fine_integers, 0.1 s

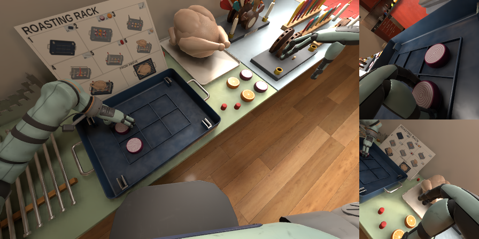R 442 -368 252, -5 19 -98, 76 64 9, 80, tips 13 -7 104, 18 85 106, 3 85 106. L 418 170 24, 0 0 -100, 10 99 0, 50, tips 14 -9 105, 17 -72 105, 3 -71 105. Base. Head -6 50. Camera 174 -9 514, 46 -7 -89, -11 -99 2
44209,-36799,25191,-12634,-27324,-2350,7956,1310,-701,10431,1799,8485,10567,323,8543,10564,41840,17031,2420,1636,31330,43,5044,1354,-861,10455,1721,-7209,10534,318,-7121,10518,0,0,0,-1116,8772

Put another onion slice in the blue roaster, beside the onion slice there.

45806,-36338,23322,-13638,-26963,-2172,7960,1313,-709,10476,1802,8593,10567,328,8561,10563,41846,17035,2445,1636,31329,43,4956,1254,-861,10455,1821,-7309,10634,318,-7221,10517,5,6,0,-1116,8772
